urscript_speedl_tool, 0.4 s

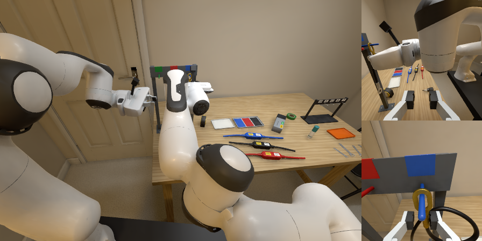R 45 383 781, -13 11 99, 99 7 12, 23. L -129 394 619, 100 0 -7, -7 1 -100, 23. Camera 745, 0 64 77, 100 0 0

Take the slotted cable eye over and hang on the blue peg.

speedl(in_tool([0.000, 0.001, -0.092, 0.00, 0.00, 0.00]), a=5) # right
rq_move(180) # right
speedl(in_tool([0.000, 0.000, 0.000, 0.00, 0.00, 0.00]), a=5) # left
rq_move(182) # left
